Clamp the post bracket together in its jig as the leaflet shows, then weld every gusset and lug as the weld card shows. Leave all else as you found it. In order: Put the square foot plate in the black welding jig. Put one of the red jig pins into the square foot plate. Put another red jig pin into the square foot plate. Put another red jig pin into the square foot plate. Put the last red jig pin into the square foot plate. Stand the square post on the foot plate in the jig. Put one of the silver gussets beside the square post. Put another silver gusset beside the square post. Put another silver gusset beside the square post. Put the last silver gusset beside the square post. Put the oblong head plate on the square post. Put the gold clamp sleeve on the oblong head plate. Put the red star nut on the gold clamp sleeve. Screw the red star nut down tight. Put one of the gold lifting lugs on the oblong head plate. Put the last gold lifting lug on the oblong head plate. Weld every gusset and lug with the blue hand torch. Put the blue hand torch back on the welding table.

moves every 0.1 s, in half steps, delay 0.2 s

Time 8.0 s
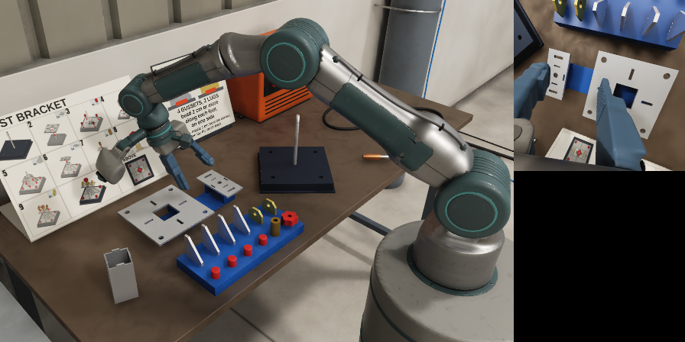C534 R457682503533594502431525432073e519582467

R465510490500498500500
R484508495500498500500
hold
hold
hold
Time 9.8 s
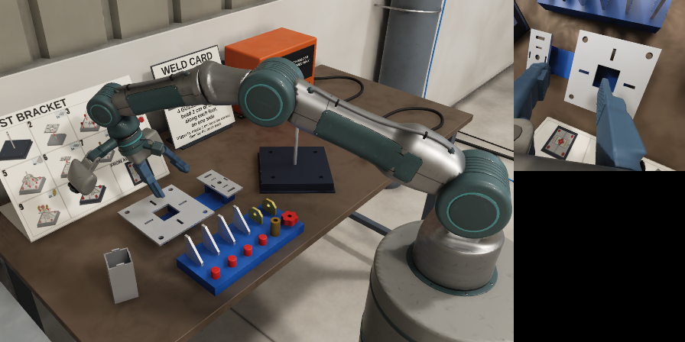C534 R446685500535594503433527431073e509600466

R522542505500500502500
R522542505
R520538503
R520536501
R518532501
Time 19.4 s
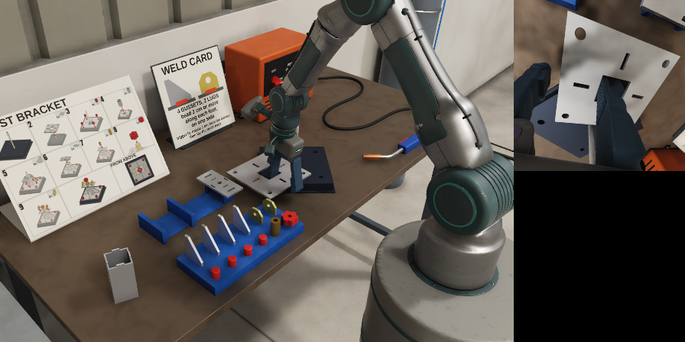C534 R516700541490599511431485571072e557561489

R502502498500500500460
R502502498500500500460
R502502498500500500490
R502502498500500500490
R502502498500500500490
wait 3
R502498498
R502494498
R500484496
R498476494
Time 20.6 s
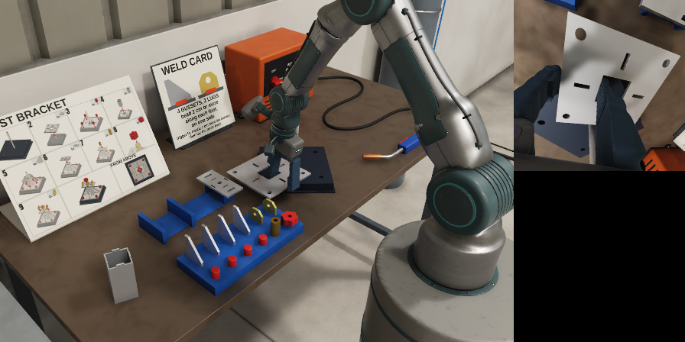C534 R516700541490599511431485571059e557560489

R496472494
R496474496
hold
R500490502498500498460
R500498500498500498460
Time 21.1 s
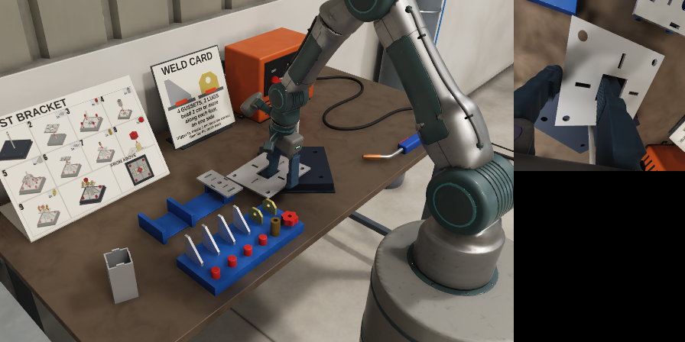C534 R515697540489599512432484571052e558558486

R502498498498500500460
R502498496500500500460
R502498498500500500472
R502498498500500500540
R500498502500500500540
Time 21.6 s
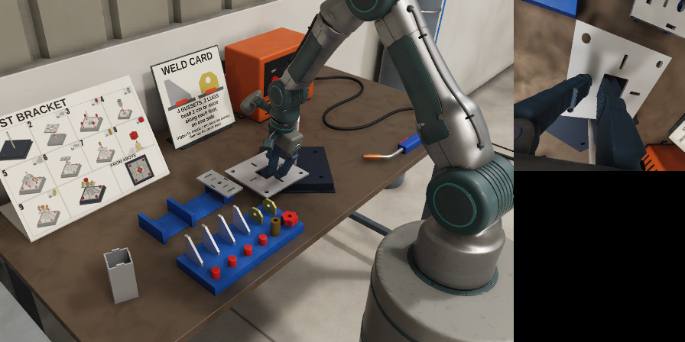C534 R515696541489599511432485571014e558558486

R498496506500502500540
R496496508500502500540
R496496508500502500540
R496498506500502500533
hold
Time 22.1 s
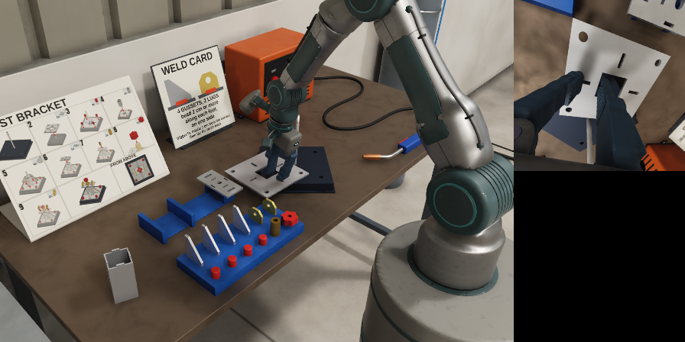C534 R514696542490599511432485572039e558558486

R502502500
R502508498
R502516498
R502518496
R504514496
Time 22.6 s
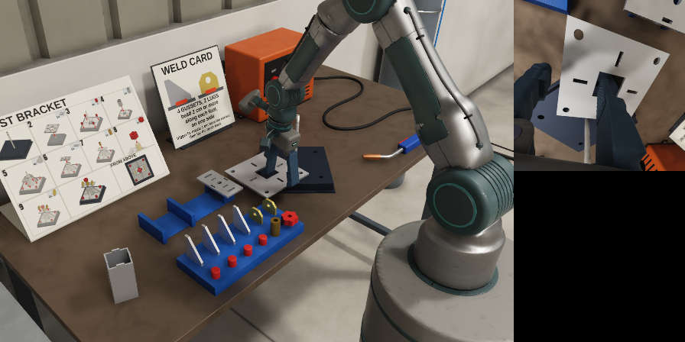C534 R513696543490599511433485572072e557559487

R504508496
R504504496
hold
hold
R502498498500500500460
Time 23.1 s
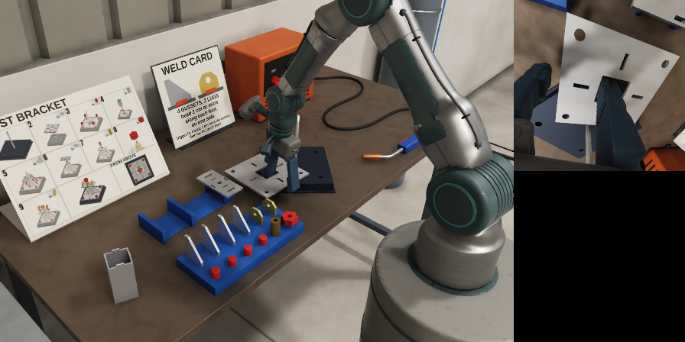C534 R514700542490599511433485572072e556561489

R502498498500500500460
R502498498500500500460
R502498498500500500460
R502498498500500500490
R502498498500500500490
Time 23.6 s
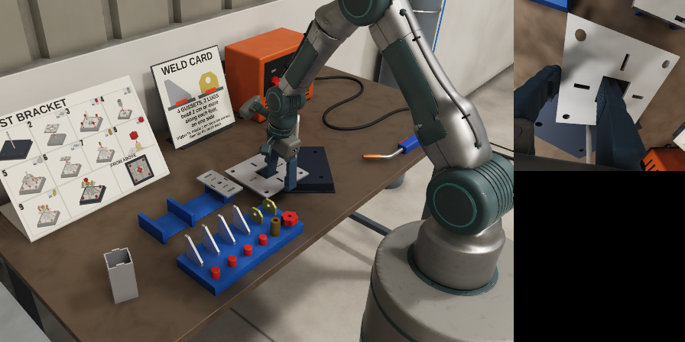C534 R514700542490599511433485572059e556561489

R502498498500500500490
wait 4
R506498492500498500500
R509498487500496500500
R515498477500494500500
R518498469498494500500
R522498465498494500500
R520498469500492500500
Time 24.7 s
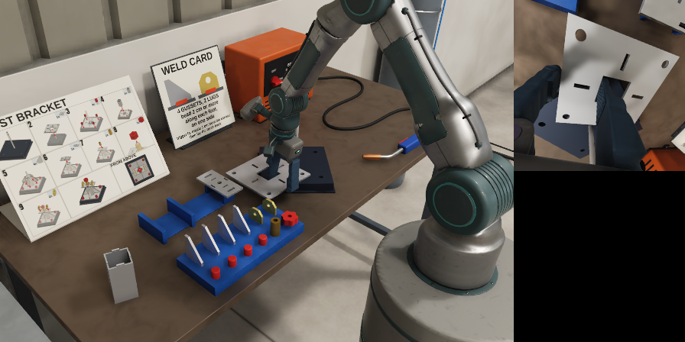C534 R515700539489599511431484570059e557560488

R520498469498492498500
R520498469498492498500
R524498471498486498500
R528498476500476498500
R531498484500466498500
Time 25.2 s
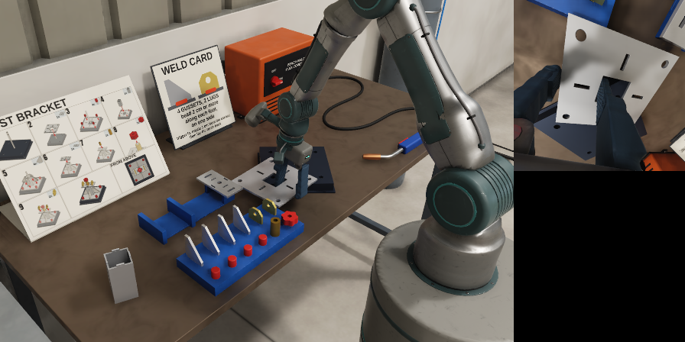C534 R520700532488599510426484565059e559557485

R531498486500460498500
R531498488500462498500
R529498492502466498500
R523500491502478498500
R512500495504490498500
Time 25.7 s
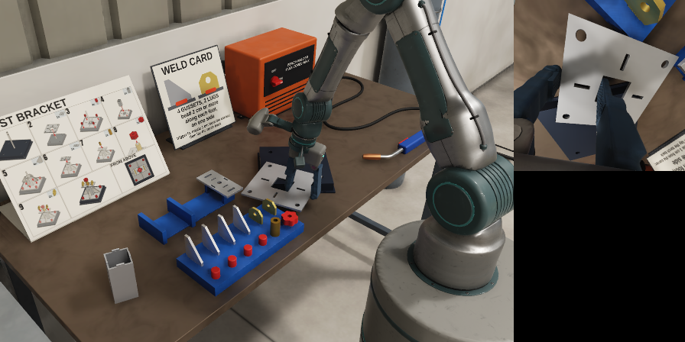C534 R526700528486599508411484542059e563554484

hold
hold
R502500498500498500500
hold
hold
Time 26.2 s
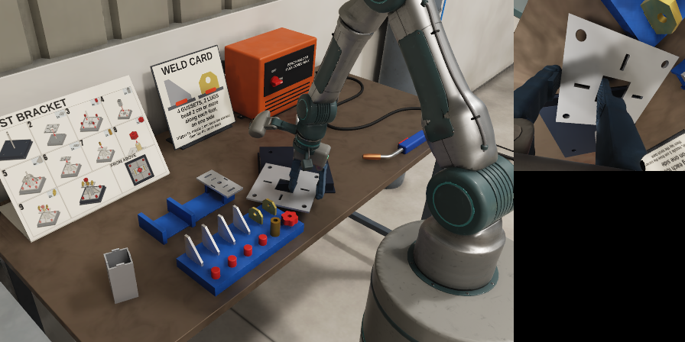C534 R529700528486599509407484532059e564553484

R502500500500500500513
hold
R502502500
hold
hold
R500498502
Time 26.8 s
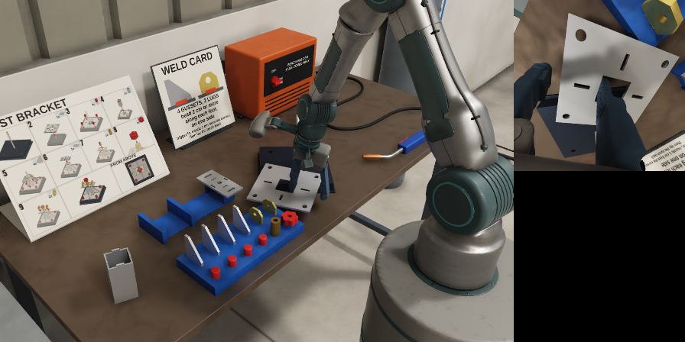C534 R529701527486599509406484531071e564554484

R498498504
hold
hold
hold
hold
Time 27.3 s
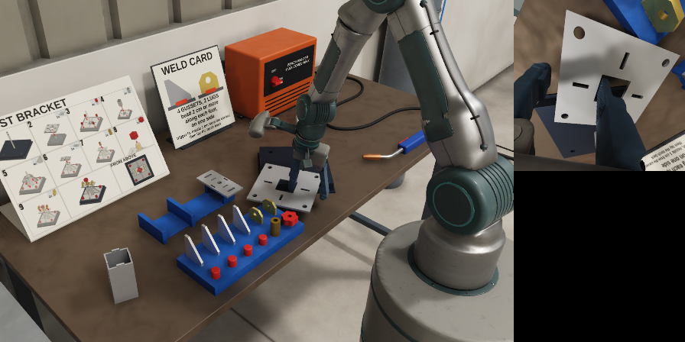C534 R528701528486599508406484531072e564554484

hold
R500504500490500491500
R500510500477498483500
R500514498466500474500
R504514496462502472500
R506514494469502476500
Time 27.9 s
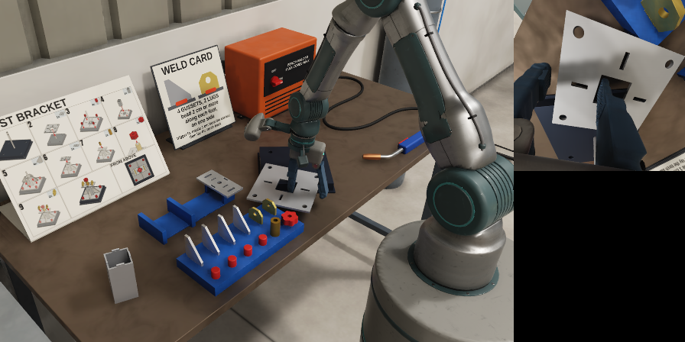C534 R528703528494600498405495532072e562556487

R506512492479502485500
R507510490488502493500
R504506494496500498460
R504504498500500500460
R502500498502500500460
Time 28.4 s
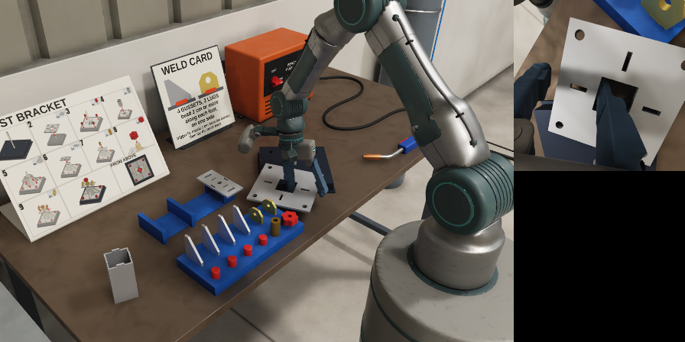C534 R529706527509597477407517533072e556567495

R502498498500500500460
R500498500500500502490
R500498500500500502490
R500498500502500502490
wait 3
R500494500
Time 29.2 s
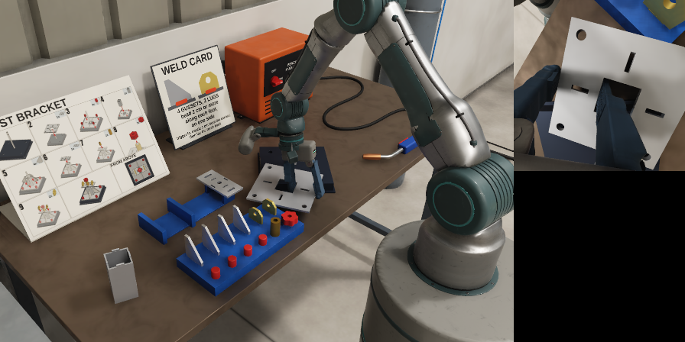C534 R530707527510597477407517533060e555567495

R500488500500500502500
R502476500498500502500
R504464498496500502500
R504462498494500502500
R504470498
R502480500498500502500
R502488500498500500500
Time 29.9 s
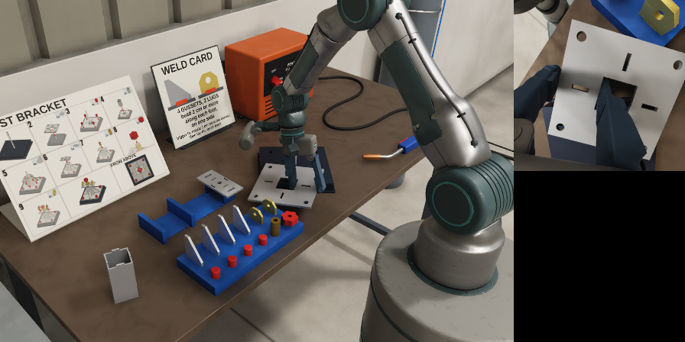C534 R530702527510596473407518532060e557565494

hold
R502494500
hold
hold
R500500500504500506500
R496504500505502514500
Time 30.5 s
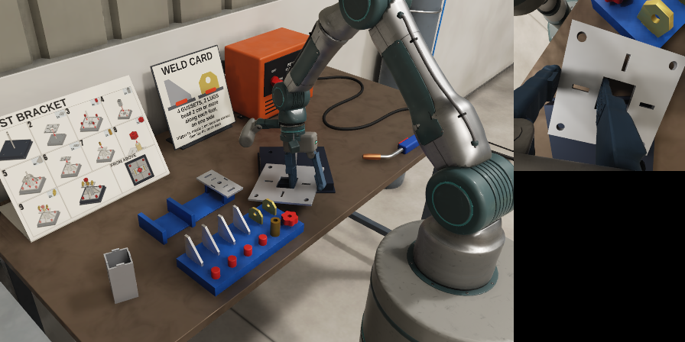C534 R530701527509596473407518531059e558565494

R496508498505502518500
R494510500505502518500
R498508500
R500504498502500502500
hold
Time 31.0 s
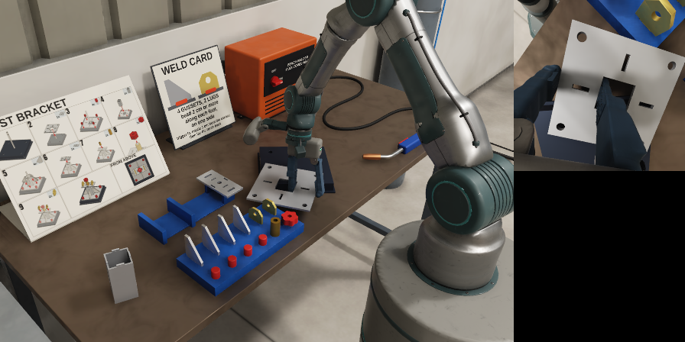C534 R529704527494597477406502533059e561563495

hold
hold
R500500498498500498512
hold
hold
hold
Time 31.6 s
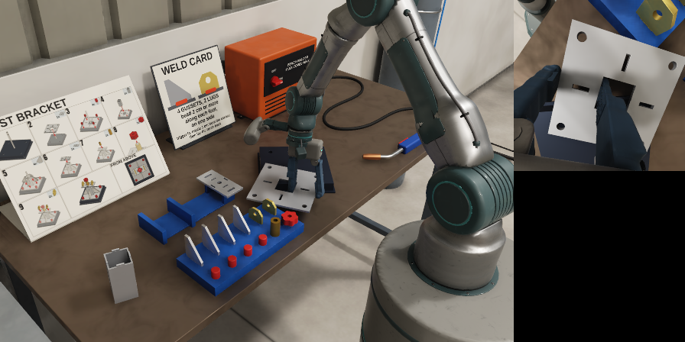C534 R529704527494597477406502533059e561563495

hold
hold
hold
R498498500
R496498500
hold
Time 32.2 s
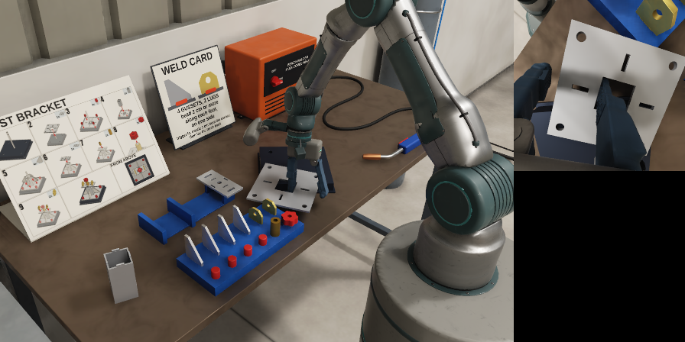C534 R529704527495597477406503533072e561564495

hold
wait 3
R504500500504500492500
R506502502509500485500
R506506500513498477500
R508508500516498471500
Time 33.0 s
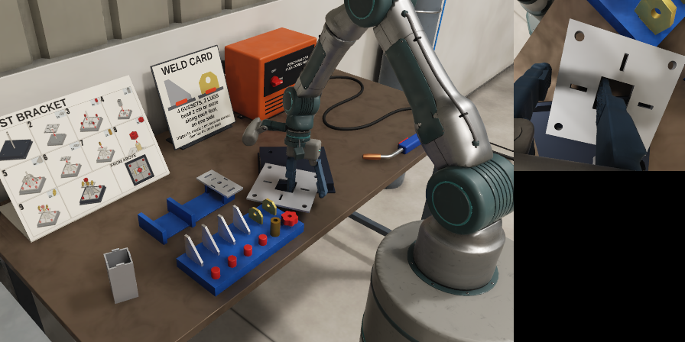C534 R528704527497597478406505533072e560564495

R508508502516496473500
R508506502513496479500
R508504500509498489500
R506502498
R504500498
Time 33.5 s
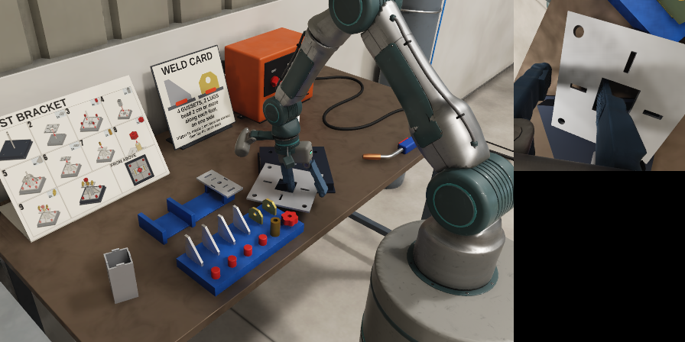C534 R530707528518598489408521532072e552566492

hold
R502498498500500500460
R502498498500500500460
R502498498500500500460
R502498498500500500460
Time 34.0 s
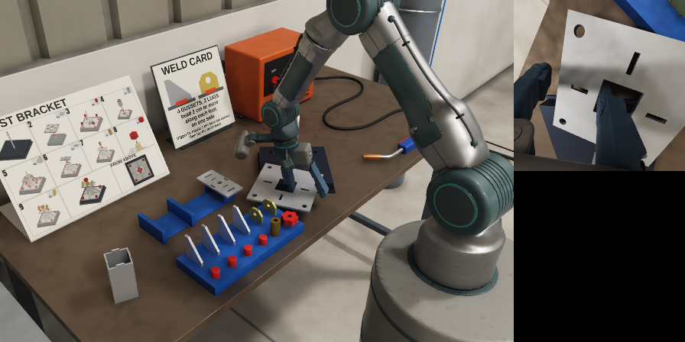C534 R531707528520597491408522532072e552566491

R500498498500500500490
R500498498500500500490
R500498498500500500490
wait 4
R502494498498500498500
R502490498494500494500
R504480496491500485500
R504468496487500479500
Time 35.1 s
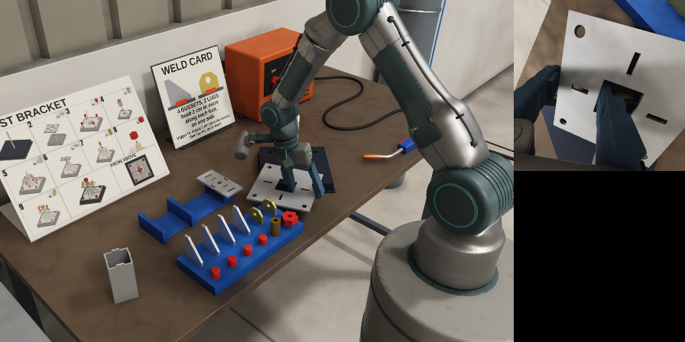C534 R531707528522597490408524532059e551566491

R502460498487500475500
R500458500488500473500
R498450500490500473500
R498450500493500478500
R500452500495500484500
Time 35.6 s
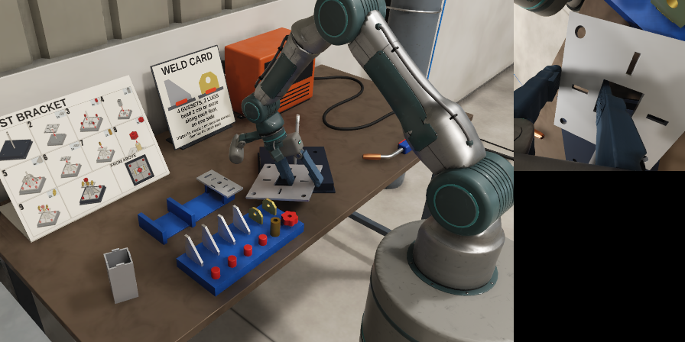C534 R531701527542588479417547529058e546571493

R500454500497500490500
R500454500496500492500
R498454500498500494500
R500456500498500494500
R498458502498500494500
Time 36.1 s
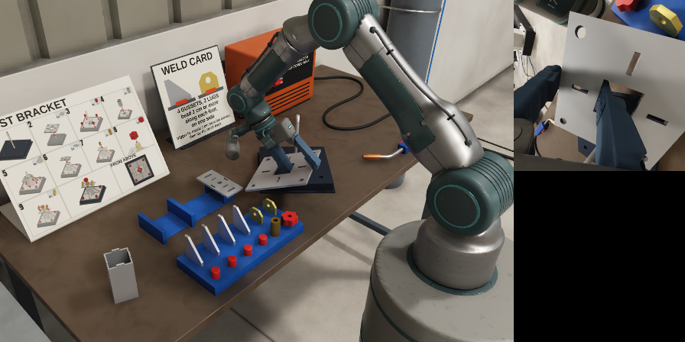C534 R531690527554580475424560526058e544573492

R500466502498500496500
R500474502500500498500
hold
hold
R502492498
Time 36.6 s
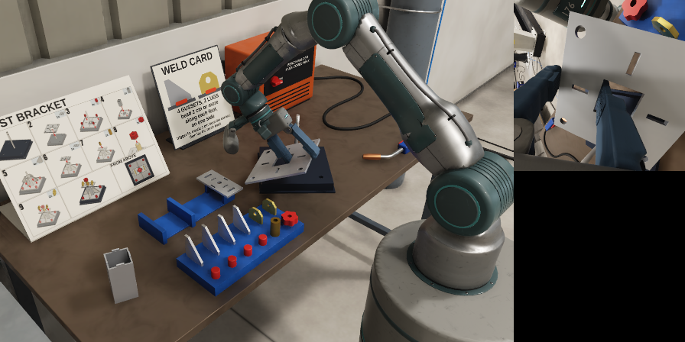C534 R530683528559577474428564525058e543573491

hold
hold
R500492500
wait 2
R494492498502496504500
R486492495502494504500
R473492490500488502500
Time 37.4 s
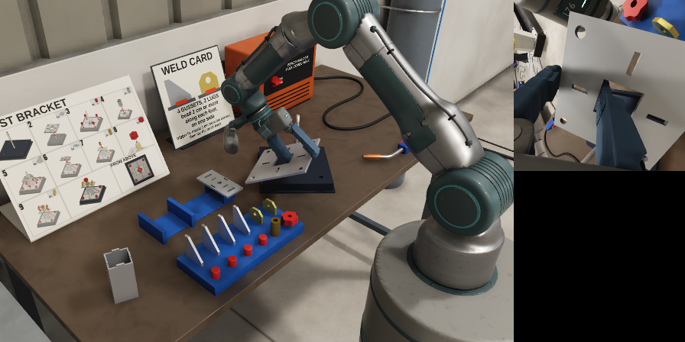C534 R530683528559577474428564525058e543572491

R461492488500484502500
R449492483502478502500
R439492478502474502500
R433494476500472502500
R429494476500472504500
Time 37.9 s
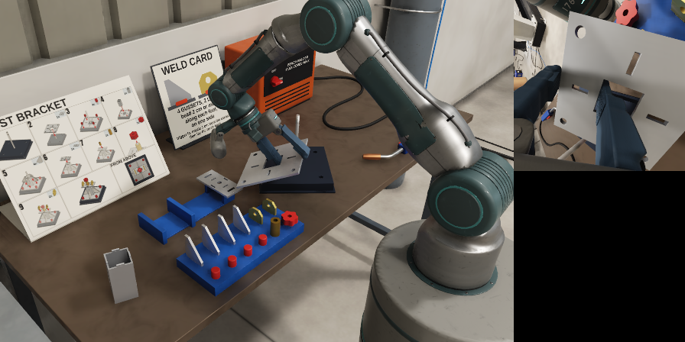C534 R522683525561577481425564516058e538574487

R429492478500470504500
R429492476502470502500
R429494476502470502500
R429494476500470502500
R429494476500470504500
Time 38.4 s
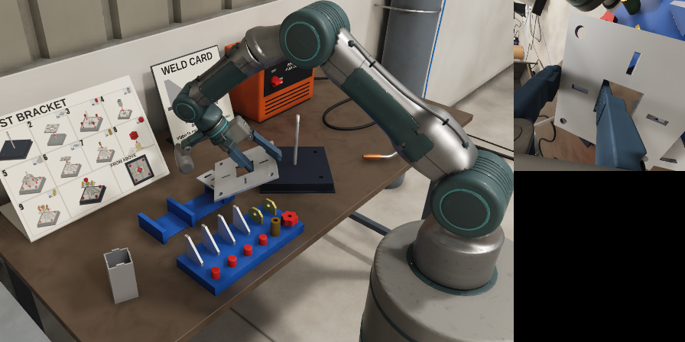C534 R506683520564577496423564497058e528578478

R427496476500470504500
R427498476500472504500
R429500478500472502500
R429500478500470502500
R429500476500470502500
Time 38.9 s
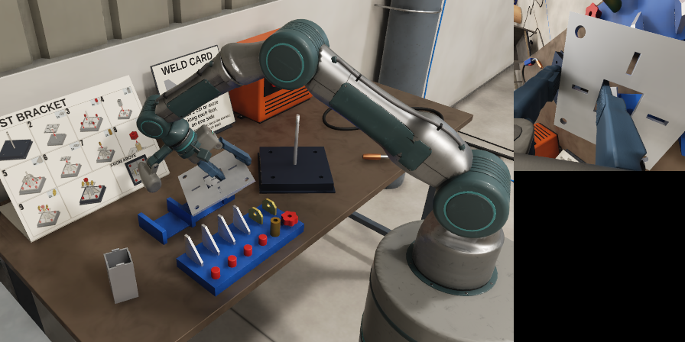C534 R487683514563577514427564477058e519584469

R427500474500470504500
R429500476500470504500
R433500476500472504500
R437502478500474504500
R449506483498478504500
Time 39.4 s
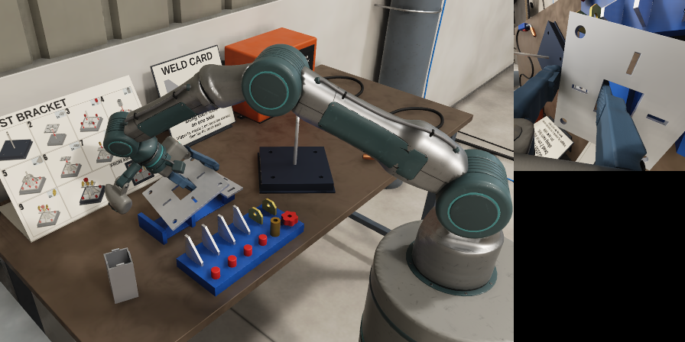C534 R468686508557576530436565458058e511593460

R463510488498484504500
R476512493498490504500
R488510493498494504500
R496506496
R500500498
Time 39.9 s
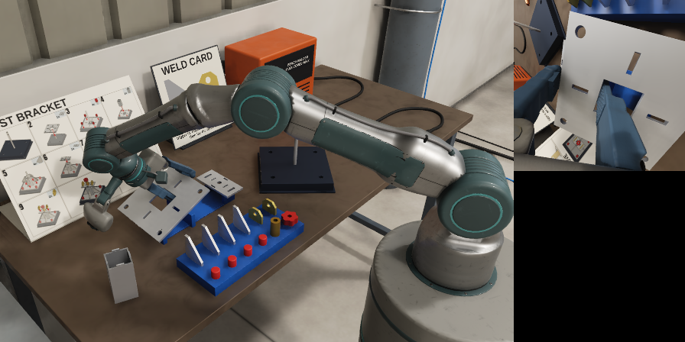C534 R453690503549577541445564446058e506601455

R502496498
R502492498496500502500
hold
hold
hold
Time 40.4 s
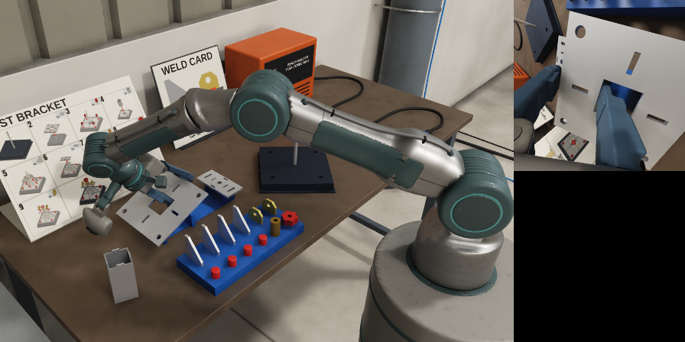C534 R453692503549577541446563445058e506602455

hold
hold
R504490498
hold
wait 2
R502500498494500506500
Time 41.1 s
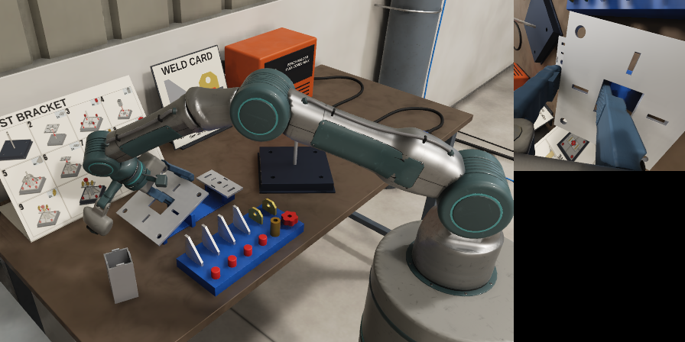C534 R453692503549578540446563444058e506602455

R502508498489500511500
R502516500483500517500
R502522498479500523500
R500526498474500525500
R500524496472500526500
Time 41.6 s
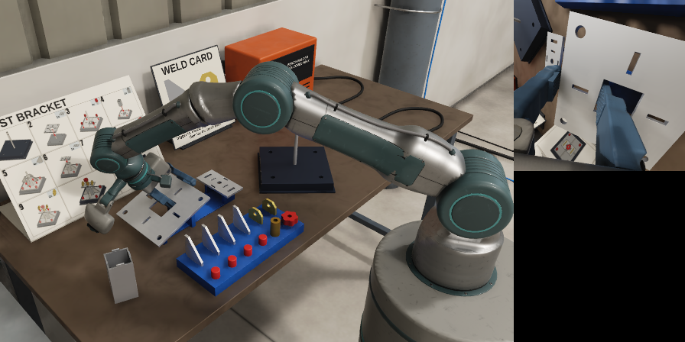C534 R453696503542584534441554439058e507599457

R498518496476502525500
R500512496481502521500
R498504496487500513500
R500498498492500508500
hold
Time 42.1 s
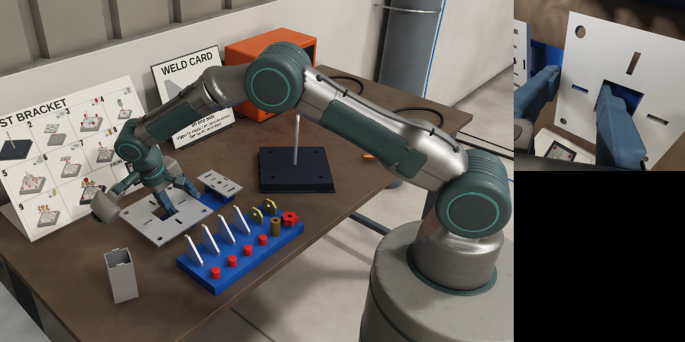C534 R453704503525595516433529432058e512592464

R502492498
hold
hold
R502498498500500500514
hold
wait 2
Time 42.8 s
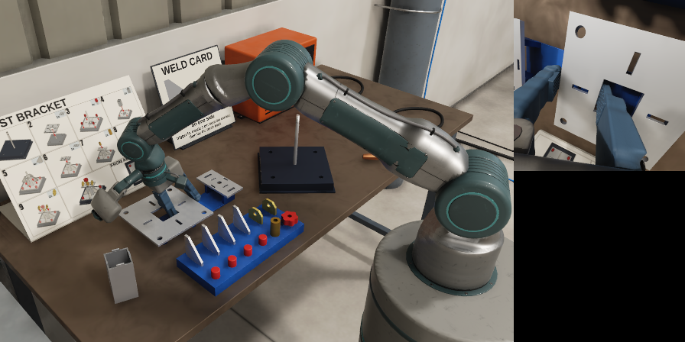C534 R452704503524596515433527431058e513592465

hold
hold
R502498498
R500498496
R500498494
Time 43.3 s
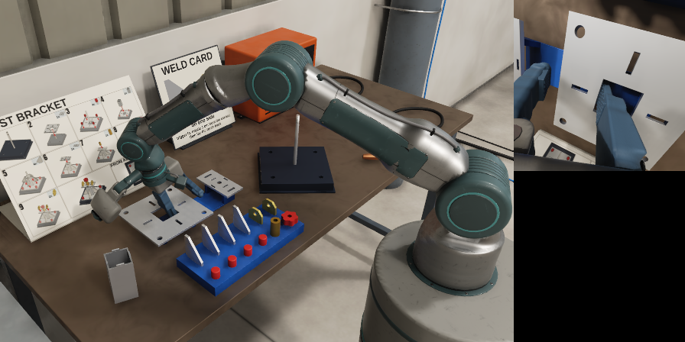C534 R452704503524596515433527431072e513592465

hold
hold
hold
R502498500
hold
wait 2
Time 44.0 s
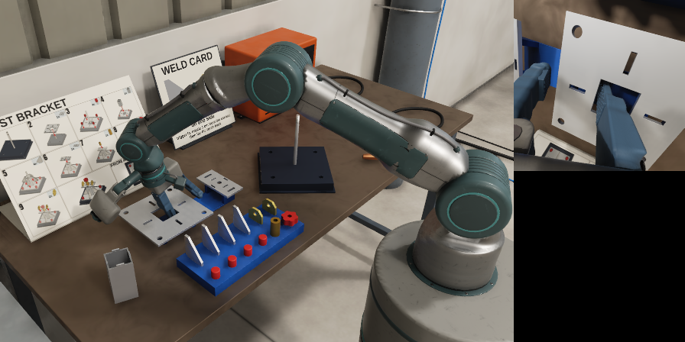C534 R452705502524596514433527431072e512592464

R504496498496502492500
R506494498493504484500
R508498500491506479500
R510498501491506481500
R510500501493504488500
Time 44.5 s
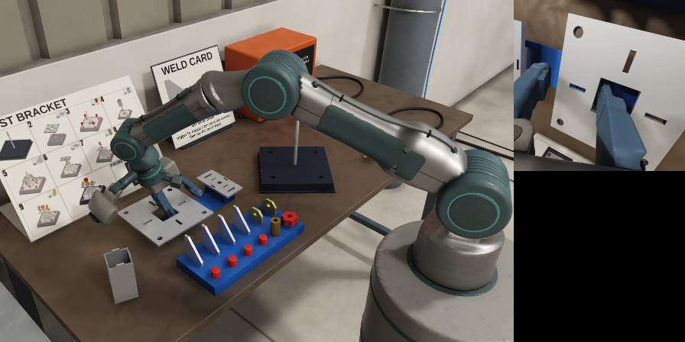C534 R452705502530595512433529431072e511596465

R508500502
R506500502
hold
R504498500502500500460
R504498500502500500460
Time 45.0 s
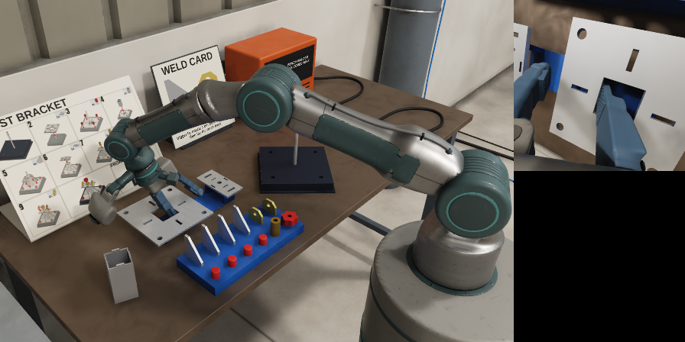C534 R453705503539592506434532432072e509604467

R502496498500500500460
R502496498500500500460
R502496498498500502490
R502496498498500502490
R502496498498500502490
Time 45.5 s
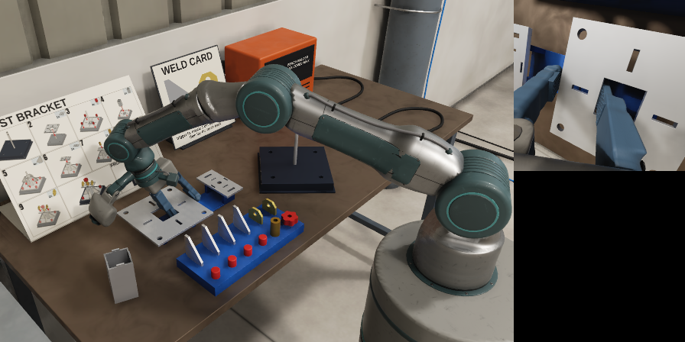C534 R454705503539592507434533433058e508604467

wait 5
R502494498498500502500
R502490498
R502484498500500500500
R504476500502500498500
R504466500506500496500
R502460500508500494500
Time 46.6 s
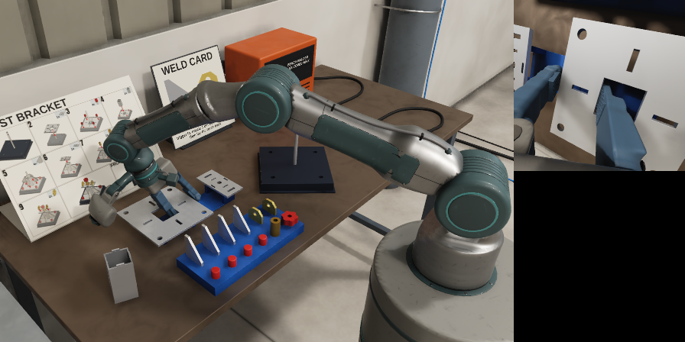C534 R454705503540591508435535433058e508604467

R500452500508500492500
R500454500508500492500
R502464500506500494500
R504476498504500496500
hold
